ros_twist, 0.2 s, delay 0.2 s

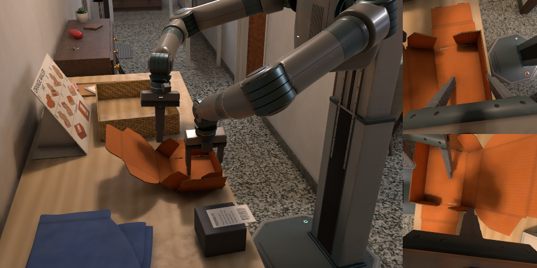R 616 -81 83, 9 16 -98, 99 -10 7, 0. L 494 53 18, -4 -27 -96, -99 10 2, 89. Base. Camera 846 1262 788, -24 -86 -45, -96 27 0

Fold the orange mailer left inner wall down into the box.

right_twist: {linear: {x: -0.102, y: 0.010, z: -0.002}, angular: {x: 0.00, y: -0.11, z: -0.02}}
right_gripper: {position: 0.000}
left_twist: {linear: {x: 0.000, y: 0.000, z: 0.000}, angular: {x: 0.00, y: 0.00, z: 0.00}}
left_gripper: {position: 0.090}
cmd_vel: {linear: {x: 0.000, y: 0.000}, angular: {z: 0.00}}
